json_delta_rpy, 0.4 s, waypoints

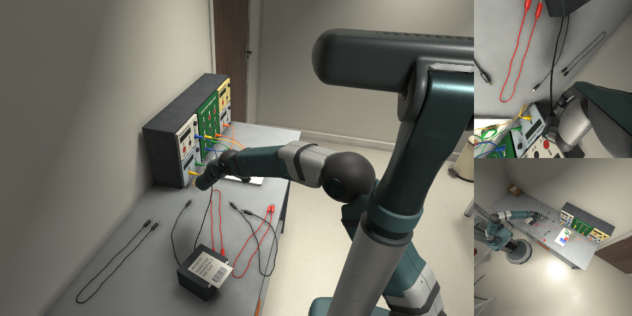R 423 620 200, 84 36 -41, -55 59 -59, 2, tips 18 34 106, 18 57 108, 7 45 63. Base. Camera -318 258 857, 77 26 -58, 32 -95 0

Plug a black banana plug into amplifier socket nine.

{"arm": {"position": {"x": 0.5, "y": 0.1, "z": -0.3}, "rotation": {"roll": 0.1, "pitch": 0.1, "yaw": 0.1}, "grip": 0.00, "thumb": {"thumb_x": -0.2, "thumb_y": 4.1, "thumb_z": -2.0}, "index": {"index_x": 0.4, "index_y": -4.2, "index_z": -2.0}, "middle": {"middle_x": 0.0, "middle_y": 0.0, "middle_z": 0.3}}, "base": {"forward": 108.9, "left": 0.3, "turn_left": 0.4}}
